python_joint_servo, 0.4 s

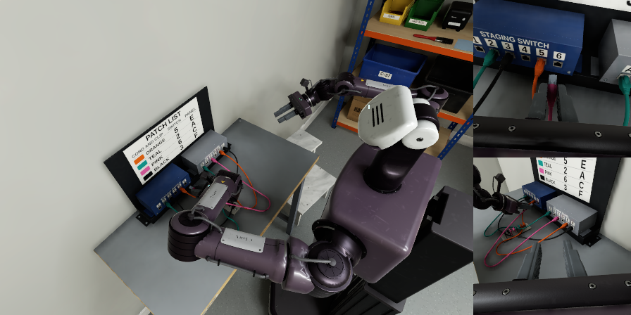R joints 107 103 -107 120 -31 32 -111, 480 -280 234, 53 75 -39, 82 -58 0, 30. L joints 98 27 -122 103 -50 -55 -13, 615 120 72, 83 12 -55, 14 -99 0, 13. Torso joints 728. Base. Camera 83 458 965, 43 -49 -76, -79 -61 -6
right.servo_j([1.873, 1.797, -1.875, 2.086, -0.547, 0.565, -1.929])
right.gripper.move(0.030)
left.servo_j([1.717, 0.465, -2.124, 1.797, -0.876, -0.962, -0.232])
left.gripper.move(0.013)
torso.move(0.728)
base.move(0.000, 0.000, 0.000)

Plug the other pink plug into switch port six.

right.servo_j([1.873, 1.795, -1.874, 2.085, -0.548, 0.566, -1.927])
left.servo_j([1.719, 0.453, -2.139, 1.747, -0.817, -0.930, -0.278])
left.gripper.move(0.000)
